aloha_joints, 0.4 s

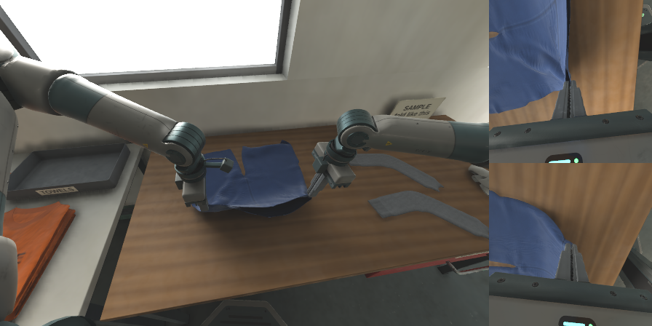R joints 88 51 -93 127 -94 82 154, 489 -209 942, 3 10 -99, -98 -21 -5, 2. L joints 107 33 -116 136 -94 69 22, 425 138 942, 5 1 -100, -98 -18 -5, 2. Torso joints 714. Base. Head 2 46. Camera 136 2 1440, 69 2 -72, 4 -100 0
[1.873, 0.577, -2.027, 2.379, -1.649, 1.212, 0.382, 0.02, 1.537, 0.892, -1.617, 2.221, -1.644, 1.424, 2.694, 0.01, 0.714, 0.000, 0.000, 0.000, 0.035, 0.803]

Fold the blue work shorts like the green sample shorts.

[1.755, 0.541, -2.063, 2.432, -1.734, 1.176, 0.490, 0.00, 1.450, 0.919, -1.670, 2.284, -1.681, 1.407, 2.721, 0.00, 0.715, 0.000, 0.000, 0.000, 0.038, 0.804]
